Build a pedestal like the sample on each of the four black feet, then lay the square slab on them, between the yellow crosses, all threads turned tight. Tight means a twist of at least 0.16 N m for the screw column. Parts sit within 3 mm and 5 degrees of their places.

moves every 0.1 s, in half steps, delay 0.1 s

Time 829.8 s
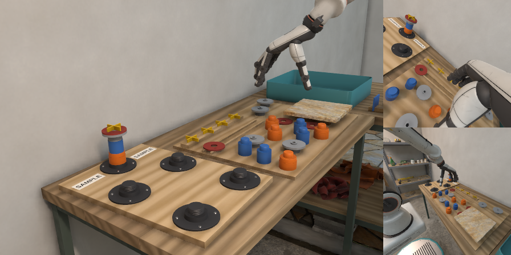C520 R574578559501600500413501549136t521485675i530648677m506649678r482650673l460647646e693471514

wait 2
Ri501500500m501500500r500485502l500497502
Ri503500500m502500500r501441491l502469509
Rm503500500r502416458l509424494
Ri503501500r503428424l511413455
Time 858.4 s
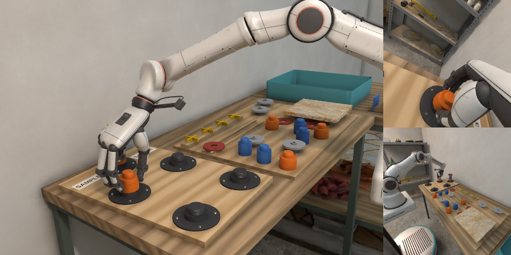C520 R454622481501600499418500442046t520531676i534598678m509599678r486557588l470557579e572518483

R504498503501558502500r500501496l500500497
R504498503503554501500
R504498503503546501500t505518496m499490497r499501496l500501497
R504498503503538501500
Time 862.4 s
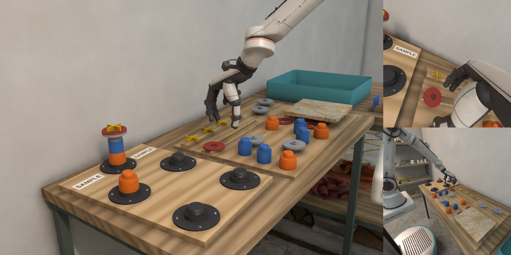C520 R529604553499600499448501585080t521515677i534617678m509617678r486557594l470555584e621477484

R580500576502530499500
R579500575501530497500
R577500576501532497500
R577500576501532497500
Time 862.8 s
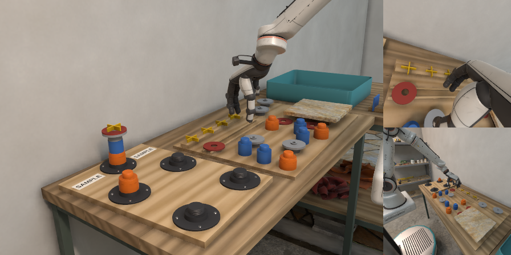C520 R546604569499600499469501595080t521515677i534617678m508617678r486557594l470555584e624477487

R577500576501530497500
R577500576504530498500
R578504577504532498500
R577508574501532497500
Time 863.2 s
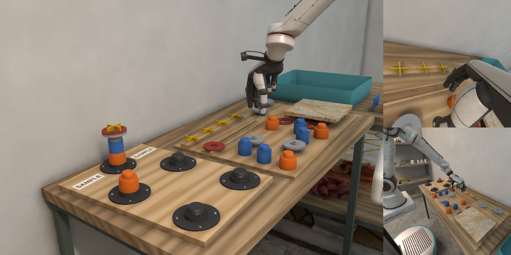C520 R562605586499600499491500600080t521515677i534617678m509617678r486557594l470555584e626477492

R572516569501530497500
R564526562502526499500
R545534545502516499500
R528536524
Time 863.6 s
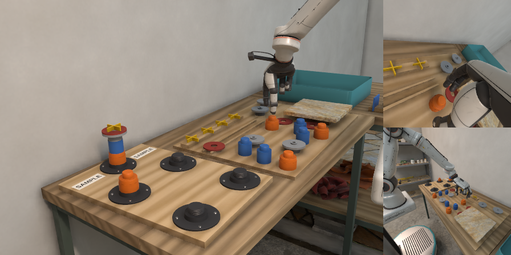C520 R575610598499600499509501600080t521515677i534617678m508617678r486557594l470555584e625481500

R513524509
hold
hold
hold
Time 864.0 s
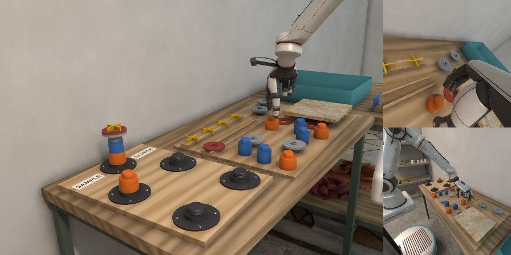C520 R577613600500600499510501600080t521515677i534617678m508617678r486557594l470555584e624482502

hold
hold
R499500498
hold
hold
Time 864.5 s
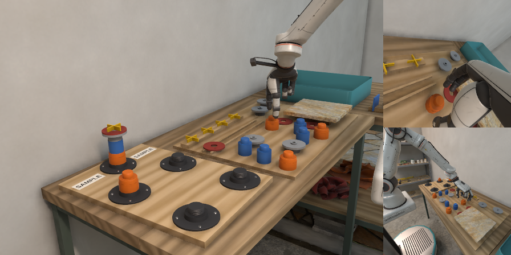C520 R577614600500600500510500600080t521515677i534617678m508617678r486557594l470555584e624482502

hold
R498534505t500505500i500495500m500495500
R495566509502500499500
R496568506t500505500i500495500m500495500
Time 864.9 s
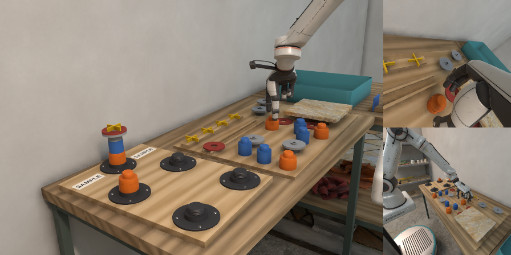C520 R576621601500600500510500600073t521519677i534613678m508613678r486557594l470555584e621485506

R498540501t500504500i500494500m500495500
R502518499t500504500i500494500m500495500
Rt500504500i500494500m501495500
Rt500504500i500494500m501495500
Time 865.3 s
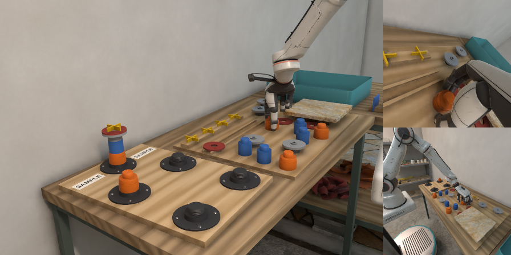C520 R576627601500600500510500600062t521523677i534606678m509607678r486557594l470555584e619487509

R501498497t500504500i500494500m500495500
Rt500504500i500494500m500494500
Rt500504500i500494500m500494500
Rt500504500i500493500m500494500
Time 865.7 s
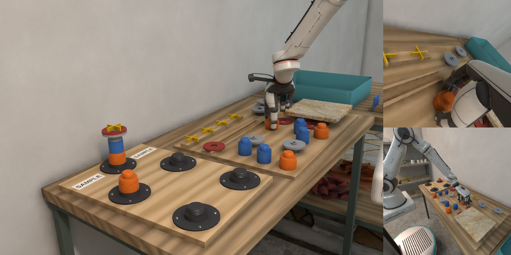C520 R576627601500600500510500600051t522528677i534599678m509600678r486557594l470555584e619487509

Rt500505500i500493500m500494500
Rt499500500i500499500m500494500
Rt500504499i499496499m500499499
Rt501511498i499494498m500497498r500501497l501501498
Rt501518497i499492498m500495498r500500496l501501496
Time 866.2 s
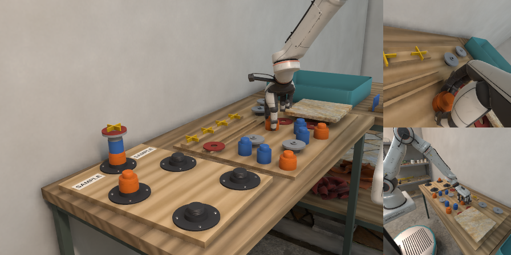C520 R576627601500600500510500600047t521528677i534596679m509597678r486557593l470556584e619487509

R502494499t502518497i499491498m499494498r500500496
R502474499m499493498r500500496l501501496
R500450496i499490498r500500496l501501497
R492434479500496500500r500501496l501501497
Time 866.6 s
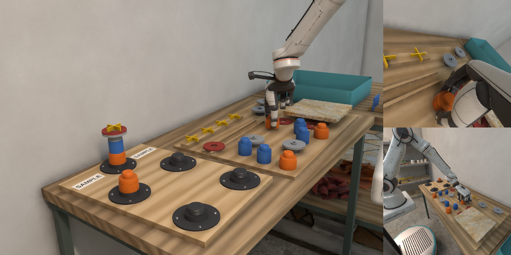C520 R576622601500600501510499600046t521529677i534596679m509596678r486557588l470557579e620485507

R482430460500492500500r500501496l500501497
R471442436500486500500
R458460416497482499500r500501496l500501497
R452478403497482499500
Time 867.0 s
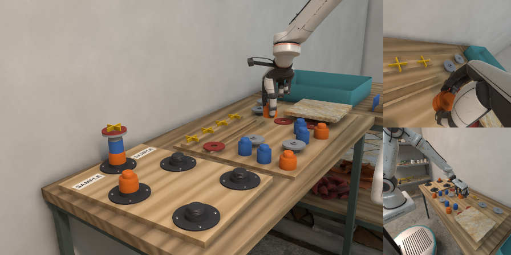C520 R569609588500600501500499600046t521529677i534596679m509596678r486558584l469558576e625478495

R454488402498482501500r500501497l500501497
R453494400498480501500r499502498
R453496400497480499500
R452498399497480499500
